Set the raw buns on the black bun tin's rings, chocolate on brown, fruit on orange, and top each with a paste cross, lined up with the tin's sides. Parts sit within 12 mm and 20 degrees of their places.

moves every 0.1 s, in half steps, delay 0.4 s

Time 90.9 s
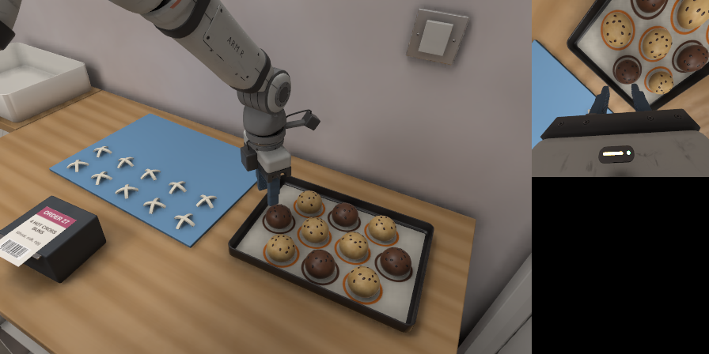C539 R504618384506600503544499410040e455502326

R455500513499462502500
R452502513498462503500
R455504513498462503500
R457508514498462503500
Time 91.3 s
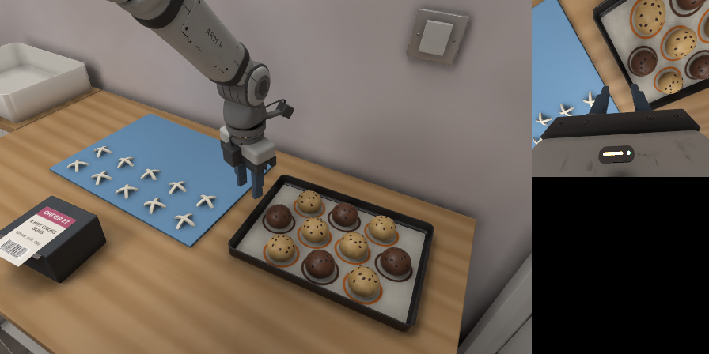C539 R495618387505600502567499426040e451500327

R458512512499464502500
R458518512499464502500
R462522510499462502500
R464526510498462503500
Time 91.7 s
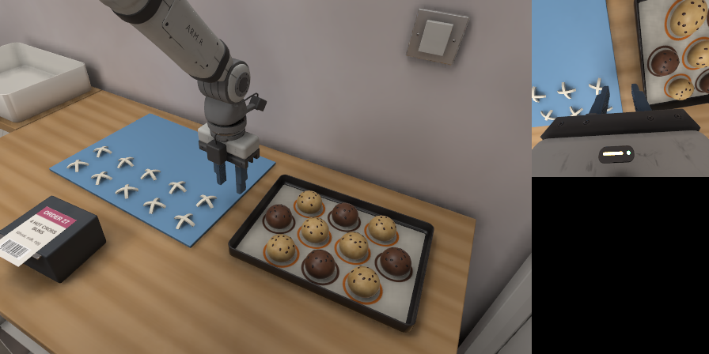C539 R485618389502600502585499447040e447499329

R473528508498468503500
R479526505499476502500
R488514504500486500500
hold
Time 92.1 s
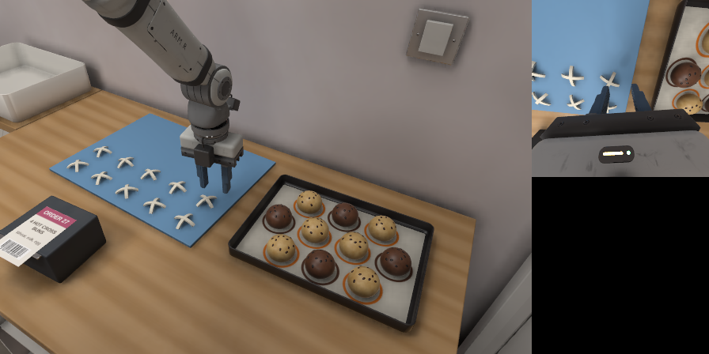C539 R477622392501600501596499472040e444500332

R500500500
hold
hold
hold
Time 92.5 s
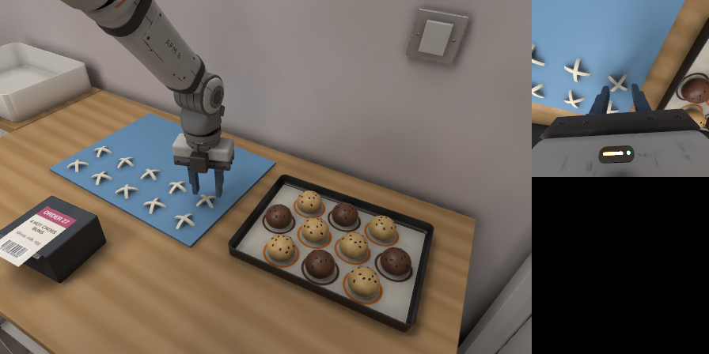C539 R473627393500600500599500487040e443502335

R497516501
R492534502500500500497
R493536503
R497522501
R500508500500500500497
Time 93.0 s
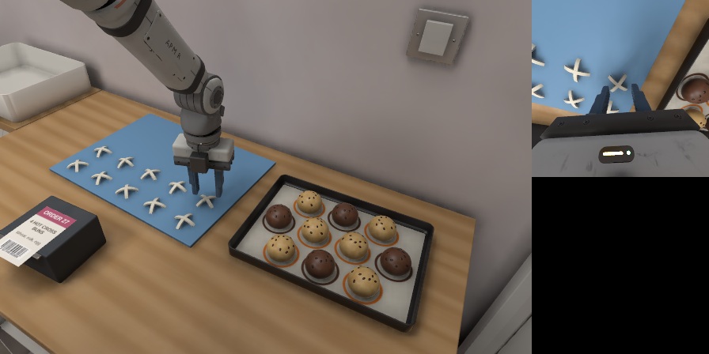C539 R473627393500600500599500486040e443502335

hold
R500500500500500500497
hold
R501500498500500500497
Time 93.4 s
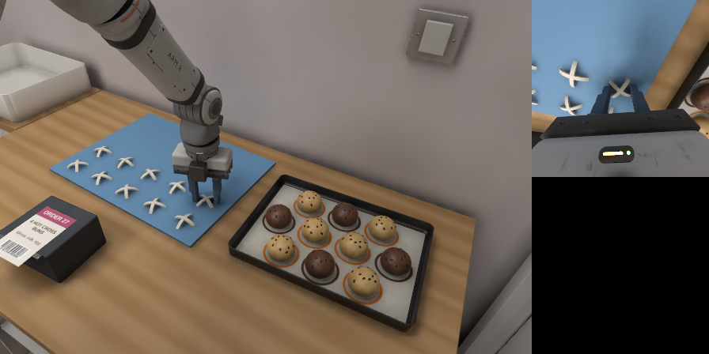C539 R472633394500600500599500486037e443506338

hold
hold
R500500500500500500497
R500496500
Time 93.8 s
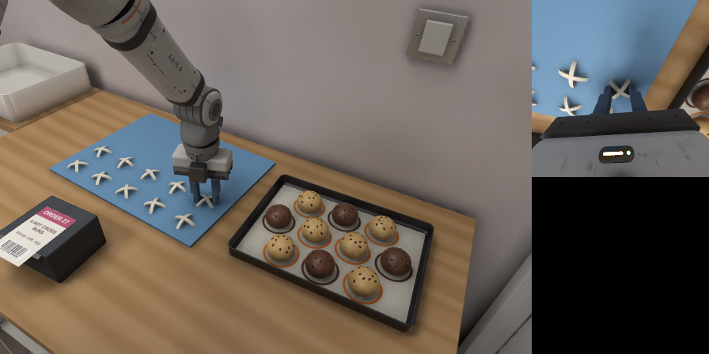C539 R472633393500600500599500486031e443506338

R500484500
R503466499500502500500
R520438492500514500500
R542422480500528500500
R573434467500536500500
R593462459500536500500
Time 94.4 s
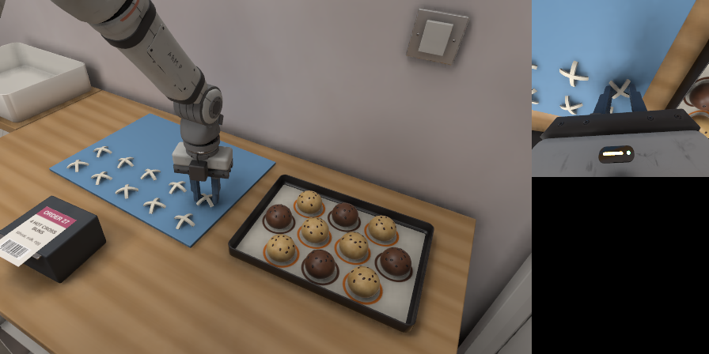C539 R472631394500600500599500486030e443506338

R607486457500536500500
R608496455500536500500
R608500452500536500500
R608502452498536499500
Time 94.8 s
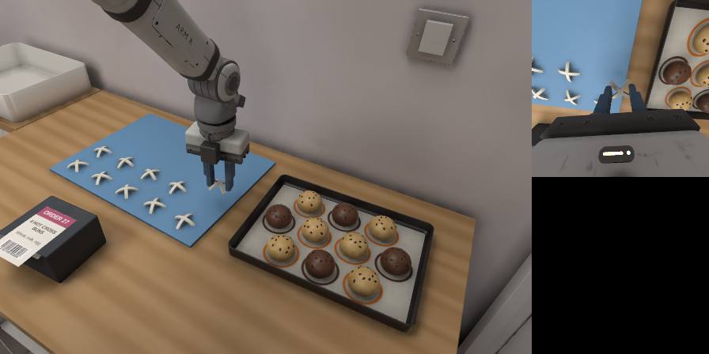C539 R483618389500600500594500467030e445499330

R608500455498536499500
R608500455498536499500
R608500455501536498500
R608502452501536498500
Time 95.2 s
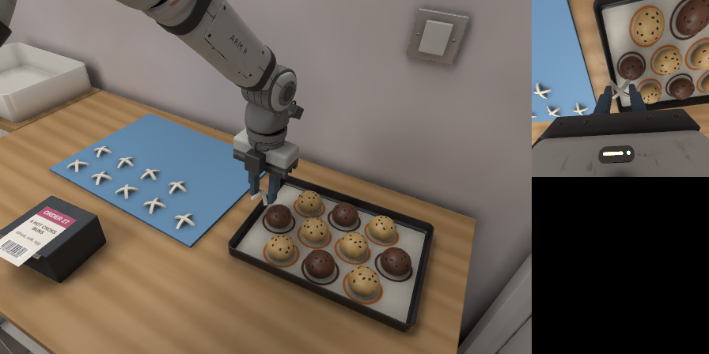C539 R505617379499600500583501444030e456501325

R608500452500536500500
R606500454498536499500
R608502455498536499500
R605504456501534498500
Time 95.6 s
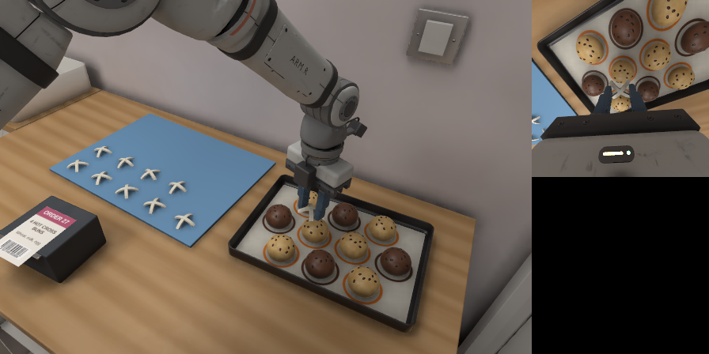C539 R528617370500600500565500424030e468507320

R593506459501530498500
R576508467500522500500
R543506483498512499500
R516504494
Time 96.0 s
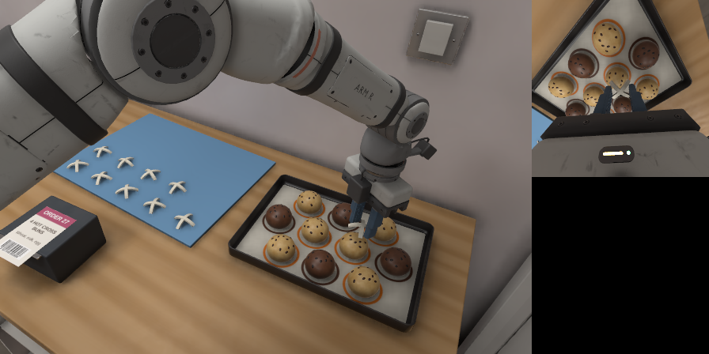C539 R550617360499600500543500410030e479517315

hold
hold
R504522498
R508542496
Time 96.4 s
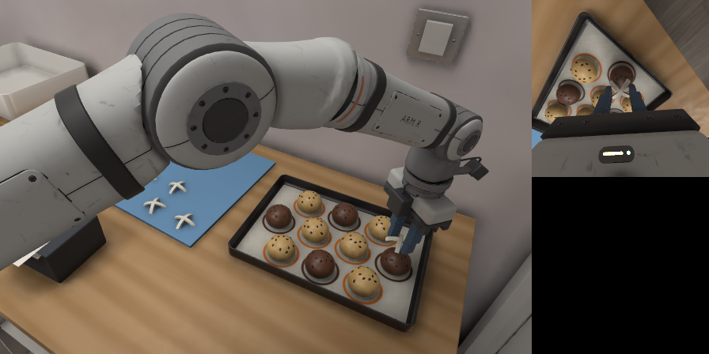C539 R564618354499600500531500405030e488529311

R507542497
R504522501501500498510
R500508500
hold
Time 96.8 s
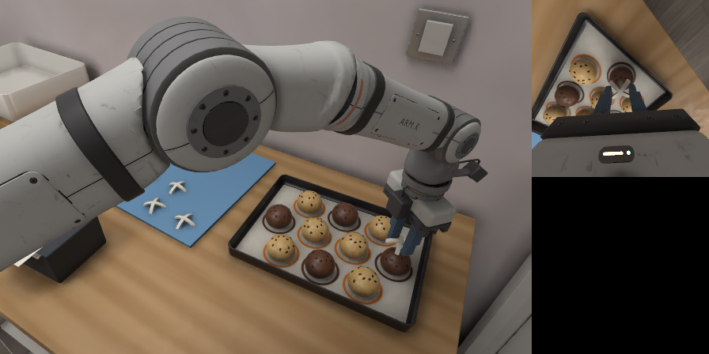C539 R564621354500600500531500405030e488530311

hold
hold
hold
R491476503
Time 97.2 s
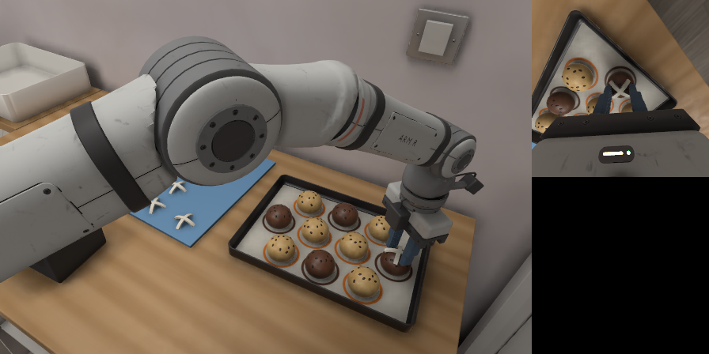C539 R565626354500600500531500405036e489534312

R477456506
R442452514
R409468520
R391484525
R385494526
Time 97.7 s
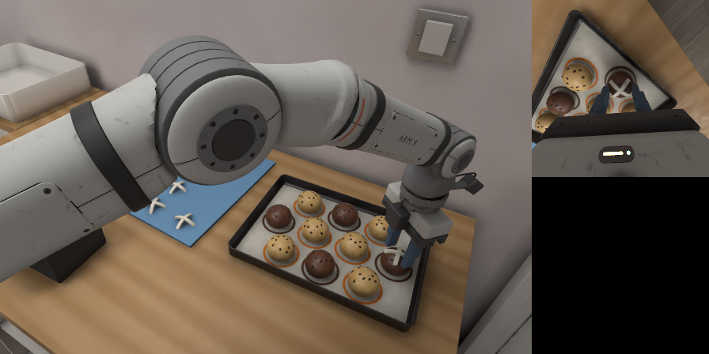C539 R564625354500600500531500405040e489532312

R387498524
R388498526
R387498527
R387500527
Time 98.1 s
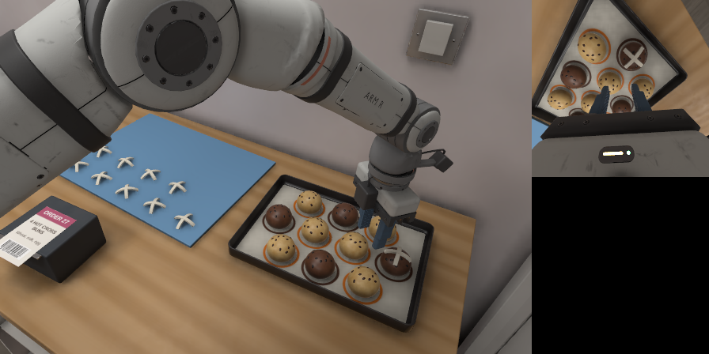C539 R548618358501600500531500405040e479516313

R388500526
R388498526501502503500
R388498526
R388498526
